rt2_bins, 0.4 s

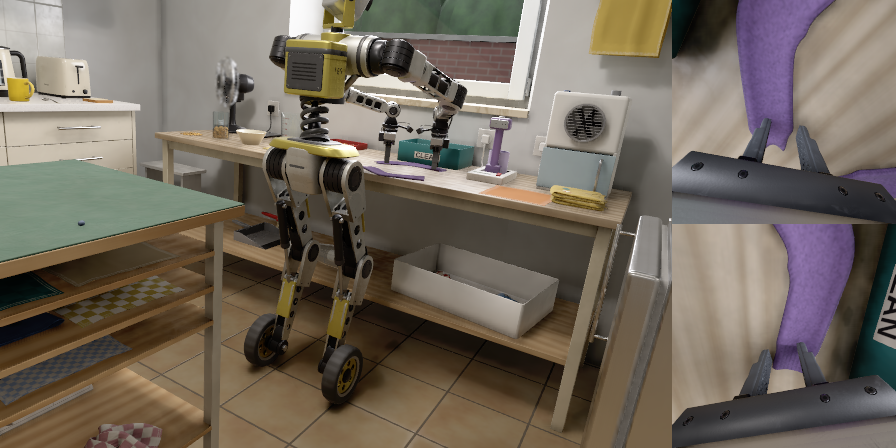R 576 -184 805, 7 2 -100, 96 25 7, 36. L 522 14 804, 7 4 -100, -87 -48 -8, 36. Base. Camera -1410 -961 1121, 82 51 -28, 55 -83 8

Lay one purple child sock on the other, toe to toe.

0 128 128 121 128 128 128 172 128 128 121 128 128 128 172 128 128 128
